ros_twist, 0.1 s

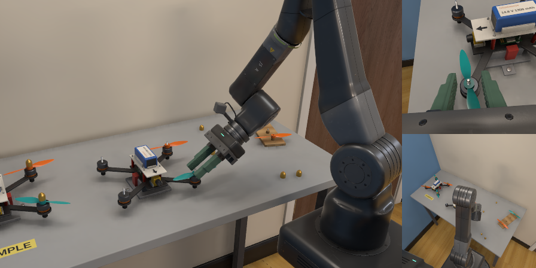R 377 225 68, 13 79 -60, 99 -17 0, 34. Camera -379 734 624, 74 -51 -45, -56 -83 3

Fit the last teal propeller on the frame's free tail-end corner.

twist: {linear: {x: 0.003, y: -0.003, z: 0.041}, angular: {x: 0.00, y: 0.00, z: 0.00}}
gripper: {position: 0.034}
